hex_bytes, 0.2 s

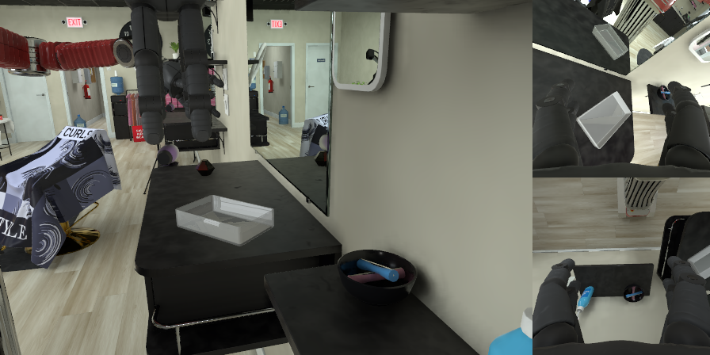R -87 39 361, 0 100 0, -24 0 97, 126, tips 18 -74 147, 18 74 147, -18 74 147, -18 -74 147. L -131 75 919, 81 55 -19, 18 -54 -82, 126, tips 18 74 147, 18 -74 147, -18 -74 147, -18 74 147. Camera 318, -1 27 96, 100 2 0

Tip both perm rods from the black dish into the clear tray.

86C6257FE8008008000008008008008008008008008008008008008007C08868B3728993798000800800800800800800800800800800800800
